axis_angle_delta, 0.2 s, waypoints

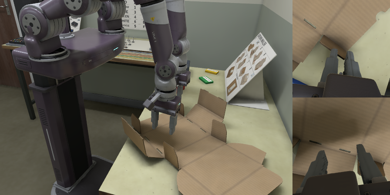R 449 -109 84, 0 0 -100, 100 -4 0, 54. L 419 116 82, 3 0 -100, -100 4 -3, 15. Base. Camera 659 -697 549, -37 79 -49, 90 43 1

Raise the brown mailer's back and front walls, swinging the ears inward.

right position: -0.6 0.0 -0.3; rotation: 0.13 0.99 0.00 2.5
left position: 0.3 0.0 -0.6; rotation: 0.03 -1.00 0.00 0.3; gripper: 1.6
base: 0.0 0.0 0.0
